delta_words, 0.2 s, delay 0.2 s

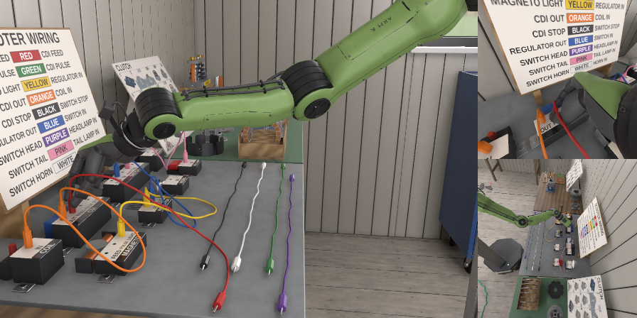R -295 286 743, -45 83 -34, -62 -1 79, 9, tips 15 30 124, 15 64 125, 6 44 72, -10 40 66. Base. Camera 358, 0 28 96, 100 0 0

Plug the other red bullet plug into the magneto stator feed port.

R right 15 up 30 away 11 tipaway 2 cw 3 tipleft 1 close 1t500501500i500500500m500500502r500500500 B500500500
